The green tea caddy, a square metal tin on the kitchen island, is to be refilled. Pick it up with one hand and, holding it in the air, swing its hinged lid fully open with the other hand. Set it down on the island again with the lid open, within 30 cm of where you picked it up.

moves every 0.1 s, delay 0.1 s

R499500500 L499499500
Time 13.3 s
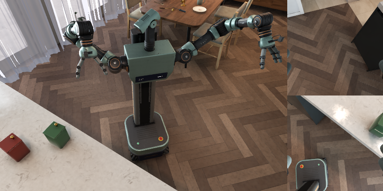C547 R429671448507590457402499482126t500425646i512574647m488574647e386660530 L672664463527576441415490449126t500575645i512426647m488426647e632662560

R498501499499502501500
R496503496498505502500
R492507490495510503500 L500499501
R488512483492517506500
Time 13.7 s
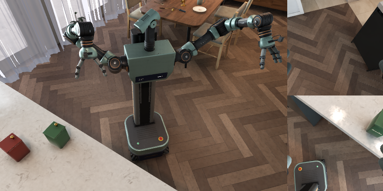C547 R427673446501589454401496491126t500425646i512574647m488574647e385660529 L672664463527576441415490449126t500575645i512426647m488426647e632662560

R484515479490521507500
R483516477490523508500
R483516477491522507500
R482518476491523507500
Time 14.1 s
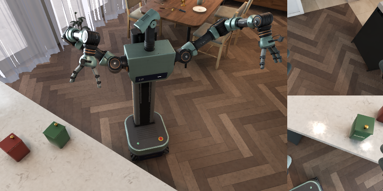C547 R419680436474580446404486524126t500425646i512574647m488574647e385659524 L672664463527576441415490449126t500575645i512426647m488426647e632662560

R481519476492524507500
R480519476493524507500
R480520476493524506500
R479522476493524505500
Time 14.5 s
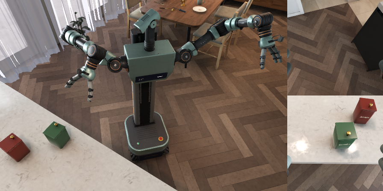C547 R410688425448571452421481558126t500425646i512574647m488574647e388651513 L672664463527576441415490449126t500575645i512426647m488426647e632662560

R477522476493524504500
R475523476493525504500
R476523477494525504500
R475524477494525504500
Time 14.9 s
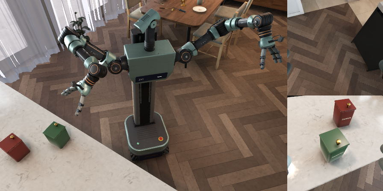C547 R400699415429563469449484584126t500425646i512574647m488574647e394644495 L672664463527576441415490449126t500575645i512426647m488426647e632662560

R475525478493524504500
R473526478493524504500
R472527479493524504500
R473526480493524504500
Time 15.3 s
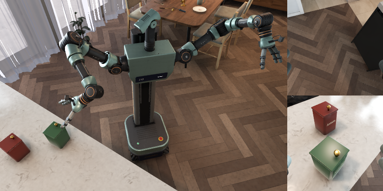C547 R388710406418556491483491598126t500425646i512574647m488574647e402644475 L672664463527576441415490449126t500575645i512426647m488426647e632662560

R476524482493522505500
R480519485494517505500
R486513491496512503500
R491508495497507501500
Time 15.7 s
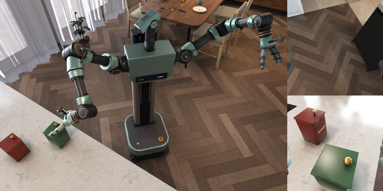C547 R380718399414551509509498600126t500425646i512574647m488574647e409647462 L672664462527576441415490449126t500575645i512426647m488426647e632662560

R495504499498503501500
hold
R499499501500500500500
hold
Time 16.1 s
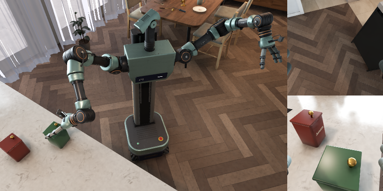C547 R378720399414550512514500599126t500425646i512574647m488574647e410649458 L672664463527576441415490449126t500575645i512426647m488426647e632662560

hold
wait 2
R499499502
hold
hold
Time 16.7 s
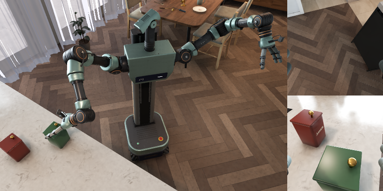C547 R378719399414550512514500599126t500425646i512574647m488574647e410649458 L672664463527576441415490449126t500575645i512426647m488426647e632662560

R499500501t500501500i500499500m500499500
R499506502t500505500i500495500m500495500
R498514502
R495529503t500504500i500496500m500496500
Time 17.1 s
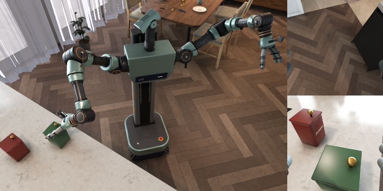C547 R378722399414550512514500599123t500429646i512569647m488569647e410651457 L672664463527576441415490449126t500575645i512426647m488426647e632662560

R493542504t500504500i500496500m500496500
R493547504i500496500m500496500
R494546504t500503500i500496500m500496500
R495538503t500503500i500496500m500496500
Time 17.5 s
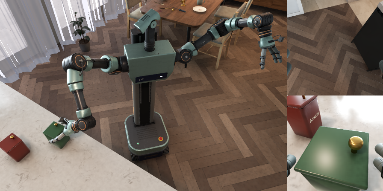C547 R375742400414550512514500599114t500433646i512565647m488565647e409659450 L672664463527576441415490449126t500575645i512426647m488426647e632662560

R496531503i500496500m500496500
R497520503t500503500
R498511502t500503500i500496500m500496500
R499505502t500498500
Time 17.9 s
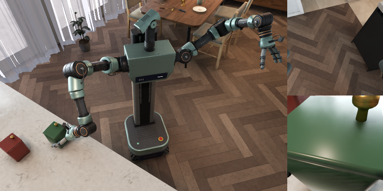C547 R374752401414550512514500599108t500436646i512561647m488561647e410664446 L672664463527576441415490449126t500575645i512426647m488426647e632662560

Ri500496500m500496500
Ri500496500m500496500
hold
R499499501501500500500i500496500m500496500
Ri500496500m500496500
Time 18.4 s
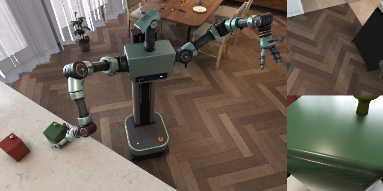C547 R374752401414550512514500599106t500432645i512556647m488556647e410664446 L672664463527576441415490449126t500575645i512426647m488426647e632662560

Ri500501500
Rm500496500
Rm500496500
hold
Rt500514501i500494500m500495500
Rt500524502i500486501m500488500
Rt500531501i500480500m500481499
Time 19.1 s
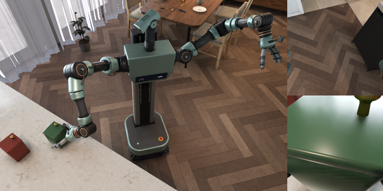C547 R374752401414550512514499599100t500436646i512556647m488552647e410664446 L672664463527576441415490449126t500575645i512426647m488426647e632662560

Rt500524501i500479500m500478499
Rt500520500i500476499m500475498
hold
R499498501 L498500501t500496500i500504500m500504500
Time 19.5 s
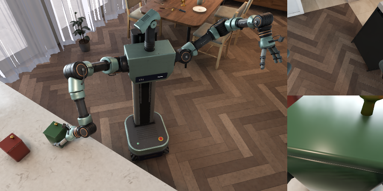C547 R374752401414550513514499599090t500447645i512555647m488552647e410664446 L672664463527576441415490449126t500575645i512426647m488426647e632662560

R499491501 L495502500498502500500t500488500i500512500m500512500
R500480501 L490504497496505499500t500488500i500512500m500512500
R505465501499494500500 L482507492493510498500t500490500i500511500m500511500
R511454501499487500500 L475508486491513498500t500493500i500511500m500511500
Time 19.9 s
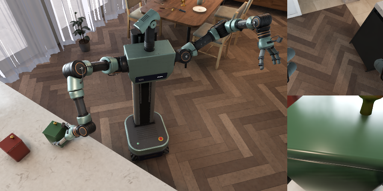C547 R374749401414550513514499599088t500447645i512554647m488551647e408663448 L670665461526574438413490452113t500565646i512436647m488436647e634666561

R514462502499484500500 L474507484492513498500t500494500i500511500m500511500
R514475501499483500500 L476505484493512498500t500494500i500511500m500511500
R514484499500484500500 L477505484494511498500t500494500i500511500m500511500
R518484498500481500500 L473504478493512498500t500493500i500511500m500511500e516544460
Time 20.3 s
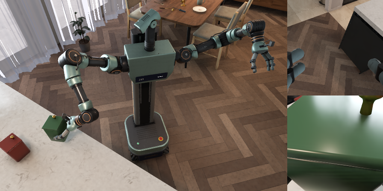C547 R380733400414551490488501599088t500447645i512554647m488551647e398656464 L658668454514564425405488473090t500556646i512450647m488450647e644689551

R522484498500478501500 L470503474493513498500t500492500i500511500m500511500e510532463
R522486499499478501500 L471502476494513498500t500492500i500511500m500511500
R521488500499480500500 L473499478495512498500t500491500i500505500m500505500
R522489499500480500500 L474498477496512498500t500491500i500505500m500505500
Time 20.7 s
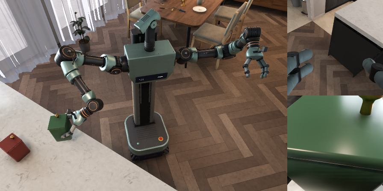C547 R388727398420550467462500592088t500447645i512554647m488551647e389661472 L647669443502557418401489490072t500549646i512460647m488460647e647699539

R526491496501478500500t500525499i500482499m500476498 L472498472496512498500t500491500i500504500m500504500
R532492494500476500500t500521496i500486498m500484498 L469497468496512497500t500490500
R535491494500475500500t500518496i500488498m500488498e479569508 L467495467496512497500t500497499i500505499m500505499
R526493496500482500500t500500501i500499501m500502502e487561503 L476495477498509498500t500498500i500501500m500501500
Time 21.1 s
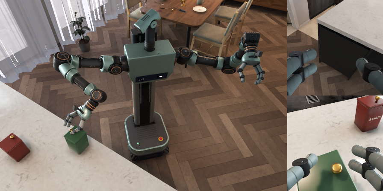C547 R401723396436550442434501575042t500468645i512530646m488525645e378677479 L634668431489552415401493509056t500539646i512466647m488466647e644710513

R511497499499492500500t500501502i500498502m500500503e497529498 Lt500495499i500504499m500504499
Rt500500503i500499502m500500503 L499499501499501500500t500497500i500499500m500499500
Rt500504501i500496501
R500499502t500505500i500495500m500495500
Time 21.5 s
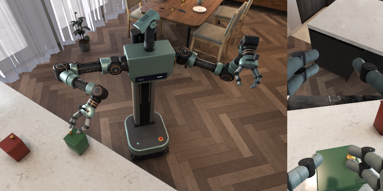C547 R408721394446550432422501563031t500475646i512525647m488522647e375694480 L628667425483551416402495517049t500534645i512468646m488468646e641712502

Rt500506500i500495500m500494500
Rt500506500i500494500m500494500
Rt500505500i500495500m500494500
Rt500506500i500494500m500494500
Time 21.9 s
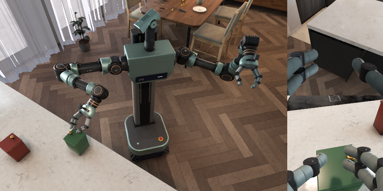C547 R408721394446550432422501563019t500481646i512519647m488516647e375694480 L628667425483551416402494517050t500534646i512467646m488467646e641712502

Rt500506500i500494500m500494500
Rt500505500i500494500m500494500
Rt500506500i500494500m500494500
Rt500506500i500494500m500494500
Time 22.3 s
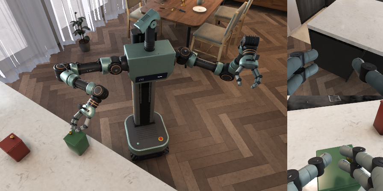C547 R408721394446550432422501563006t500487646i512513647m488510647e375694480 L628667425482551416402494517050t500534646i512467646m488467646e641712502

Rt500505500i500494500
Rt500492500i500507500m500510500
Rt500482500i500515500m500514499
Rt500476500i500522500m500521500
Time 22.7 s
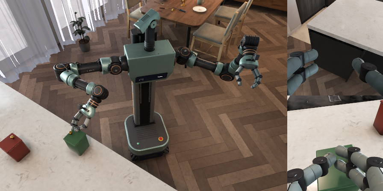C547 R408721394446550432422501563000t500491646i512508647m488507647e375694480 L628667425483551416402494517050t500534646i512467646m488467646e641712502

Rt500473500i500526500m500524500
Rt500471500i500530500m500528501
Rt500473500i500526501m500533500
Rt500470499i500532499m500533500
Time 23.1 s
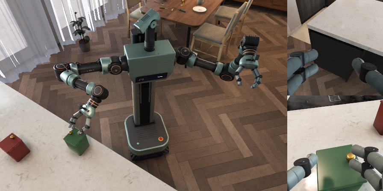C547 R408721394446550432422501563065t500457646i512541648m488537648e375694480 L628667425483551416402494517050t500534646i512467646m488467646e641712502

Rt500474500i500525500m500527500
Rt500483500
Rt500490499m500508499
Rt500499500i500506499m500507499
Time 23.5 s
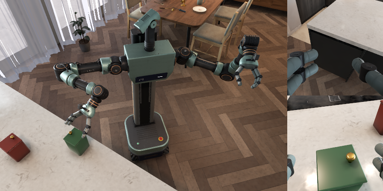C547 R408721394446550432422501563122t500429646i512568648m488567648e375694480 L628667425483551416402494517050t500534646i512467646m488467646e641712502

Rt500497499
Rt500498499m500504499
hold
hold
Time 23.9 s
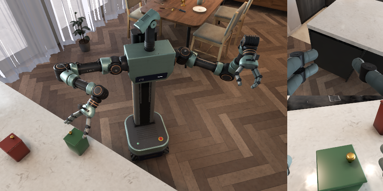C547 R408721394446550432422501563126t500425646i512574647m488574647e375694480 L628667425483551416402494517050t500534646i512467646m488467646e641712502

R498504501500501500500t500506500i500495500m500495500e504466501
R498511501500503500500
R498523501500504500500m500495500
R497536499500505500500t500504500i500496500m500496500
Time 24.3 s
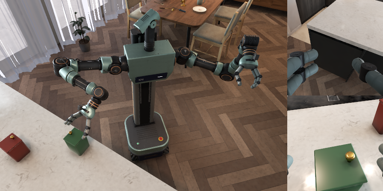C547 R407724394444550433424500565123t500429646i512570647m488570647e377681480 L628667425483551415402495517050t500534646i512467646m488467646e641712502

R495543497501505500500t500503500i500496500m500496500
R496543497t500503500i500496500m500496500
R498538498t500503500i500496500m500496500
R498530499i500496500m500496500
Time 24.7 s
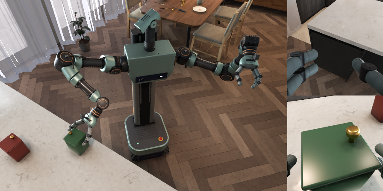C547 R406741393440550437428500569114t500434646i512565647m488565647e389666468 L628667425483551416402494517050t500534646i512467646m488467646e641712502

R498520500t500503500i500501500m500496500
R499512500t500503500m500496500
R499505501t500503500m500496500
Rt500503500m500496500
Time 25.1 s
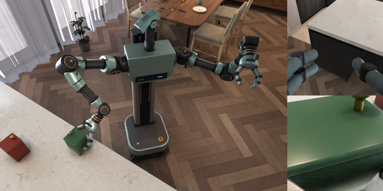C547 R406751392440550437428500569108t500437646i512565647m488560647e394665460 L628667425483551415402494517050t500534646i512467646m488467646e641712502

Rt500503500m500501500
hold
Rt500502500
Rt500502500
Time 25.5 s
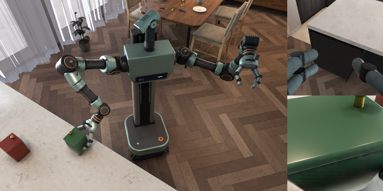C547 R406752392440550437428500569103t500442646i512566647m488560647e394665460 L628667425483551415402494517050t500534646i512467646m488467646e641712502

hold
Rt500502500m500501500
Rt500498500i500499500m500499500
Rt500505501i500493502m500494501
Rt500514501i500486502m500487501
Rt500524500i500480503m500481501
hold
Rt500522498i500487501m500483500
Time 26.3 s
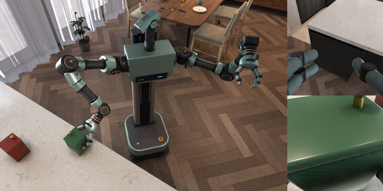C547 R406752392440550437428500569090t500448647i512556648m488554647e394666460 L628667425483551415402494517050t500534646i512467646m488467646e641712502

Rt500523498m500483500
Rm500482500
Rt500523498 L499499501
R499493501500501500500 L497498498500501500500
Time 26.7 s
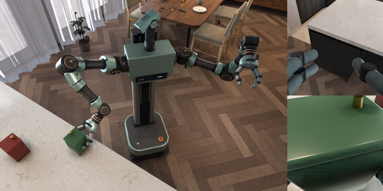C547 R406752392440550437428500569087t500448647i512553648m488553647e394666460 L628667425483551415402494517050t500534646i512467646m488467646e641712502

R498484501 L495497493499502499500
R501469501500498500500 L489495485499505499500
R506457502500493500500 L482493479499507499500
R512458501500489500500 L479492475499508498500
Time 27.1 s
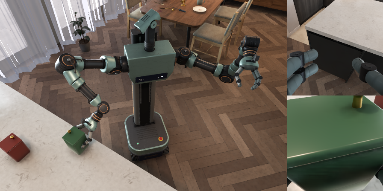C547 R406743392442550436426500568087t500448647i512553648m488553647e384671471 L624666420478550416403495523050t500534646i512467646m488467646e635712491

R516468500500487501500 L479492475498507498500
R522473498499485501500e479560516 L481492474498507498500
R527476497499483501500e485575511 L482492473498507498500
R530478496499482500500e494561502 L479491473498507498500
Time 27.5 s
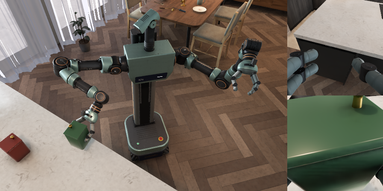C547 R415729391456551426414500551087t500448647i512553648m488553647e375696479 L615663408470549418406499534050t500534646i512467646m488467646e625709477

R531479496499482501500e503554495 L477489474498507498500
R532481496499483501500e512566486 L479489478498507499500
R529485496499485500500e523568481 L482491483499506499500
R529486495499486500500 L483491484499505498500
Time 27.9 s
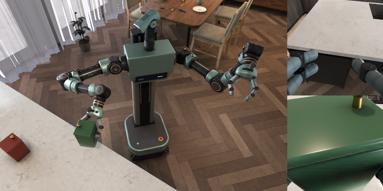C547 R429722388476551417404500528087t500448647i512553648m488553647e380722474 L605659397463548421410502543050t500534646i512467646m488467646e615704467

R532485494499485500500 L482489485499505498500
R535484493499484500500 L481488485499505498500
R539483492499483501500 L480488486499505497500
R544482491499482501500 L478487486500505497500
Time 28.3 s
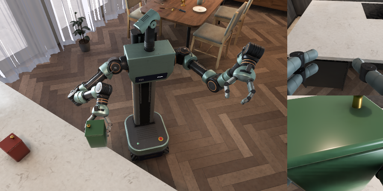C547 R443716384496550414400500505087t500448647i512553648m488553647e399743461 L597654389458549424414505551050t500534646i512467646m488467646e606698462

R548482490500481500500 L476486487500505497500
R552480489500480500500 L473485487500506496500
R552480489499481500500 L472484489501506496500
R553480489499481500500 L470483490501506496500
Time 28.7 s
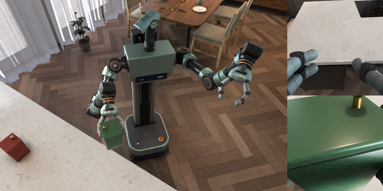C547 R465708379520551416403500477087t500448647i512553648m488553647e431751446 L586649383454552428419509558050t500534646i512467646m488467646e597687458

R555479489499481500500 L468484491501506496500
R554479490500482500500 L468486492500506496500
R554479490500483499500 L467487492500506496500
R553480490499483499500 L467490491500505496500
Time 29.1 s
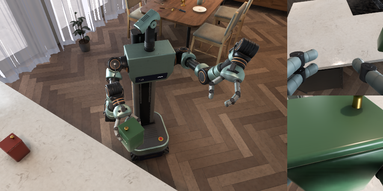C547 R486701374540551424411500453087t500448647i512553648m488553647e452747439 L573643379451556433425513565050t500534646i512467646m488467646e589678458

R553480490499483500500 L466493491500505496500
R554480491499484500500 L466498489499505497500
R555480491500485499500 L468504488499504497500
R555480491500485499500 L473513486500503498500
